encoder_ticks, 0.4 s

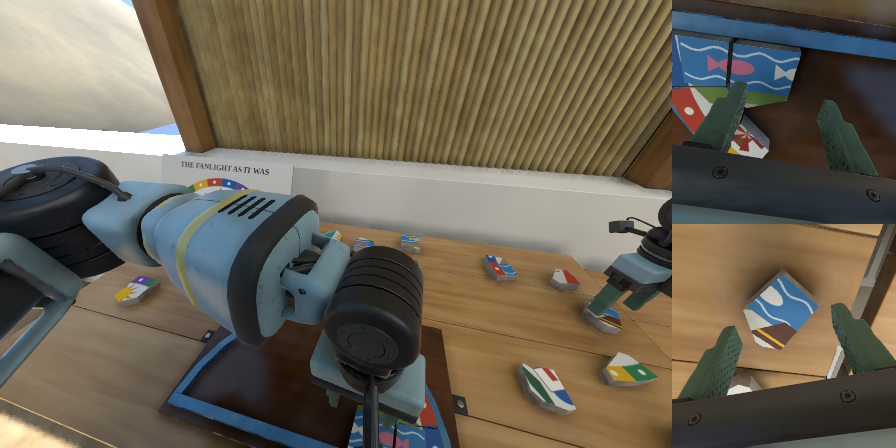R joints 139 65 -111 74 -82 86 -4, 548 -528 48, -1 0 -100, 21 -98 0, 75. L joints 135 10 -94 118 100 -83 -89, 345 -19 67, 0 0 -100, 26 96 0, 59. Torso joints 327. Base. Camera 228 5 427, 83 6 -55, 7 -100 0
3625,2784,782,2895,1118,3026,2005,75,3580,2167,978,3387,3188,1106,1033,59,327,0,0,2048

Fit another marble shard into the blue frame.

3630,2785,783,2897,1117,3030,2006,75,3581,2360,965,3398,3185,1079,930,79,324,0,0,2048
